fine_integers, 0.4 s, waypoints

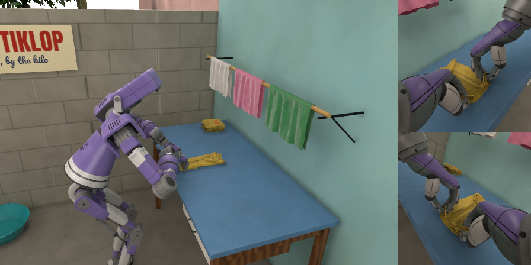R 415 -39 816, 7 21 -98, 92 36 14, 1, tips 17 45 119, 20 59 123, 4 63 123, -13 63 121. L 418 50 815, 6 -21 -98, -91 39 -14, 0, tips 17 -46 118, 20 -59 123, 4 -61 123, -12 -64 122. Base. Camera -127 -1561 1804, 37 83 -42, 92 -39 3
41502,-3890,81556,-17144,-25381,-3271,94,1663,4484,11906,2028,5903,12292,437,6253,12334,-1255,6317,12128,41829,4956,81543,16660,-25630,3267,0,1674,-4571,11847,2035,-5893,12261,407,-6065,12259,-1249,-6359,12201,0,0,0

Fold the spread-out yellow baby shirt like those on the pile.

41695,-3778,81237,-17151,-25359,-3253,35,1784,6037,11214,1998,4541,11878,431,5362,12127,-1253,5747,12119,42094,4868,81211,16660,-25625,3258,0,1831,-6113,11212,2009,-4583,11873,404,-5369,12158,-1246,-5734,12195,6,-11,-1
